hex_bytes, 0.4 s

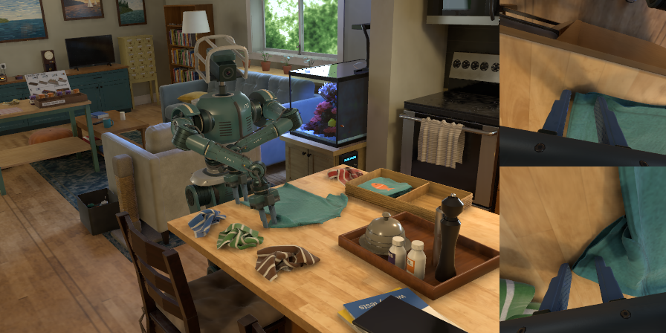R 37 828 1691, 18 97 -16, 80 -5 60, 32. L -73 828 1923, 13 99 -11, 79 -3 61, 32. Base. Camera 843, -2 33 94, 100 5 0

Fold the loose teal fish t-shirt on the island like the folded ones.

7FF826804800800800D1B7FF8238007F77FF7FFD0A800800800
